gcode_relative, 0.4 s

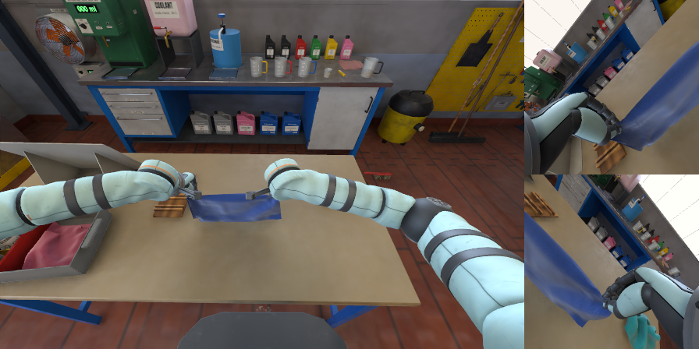R 464 -33 1014, -1 0 -100, 100 3 -1, 0, tips 12 37 102, 18 46 104, 5 47 104. L 461 214 1016, 0 0 -100, -100 -2 0, 0, tips 15 -36 102, 17 -48 104, 3 -45 103. Base. Head 0 45. Camera 87 1 1503, 69 0 -72, 0 -100 0

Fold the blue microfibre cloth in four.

T1 G91 G1 X23.0 Y2.0 Z8.5 A-0.2 B-0.2 C-1.4 S0.0
T2 G91 G1 X25.9 Y2.0 Z7.9 A-0.1 B0.2 C-1.2 S0.0
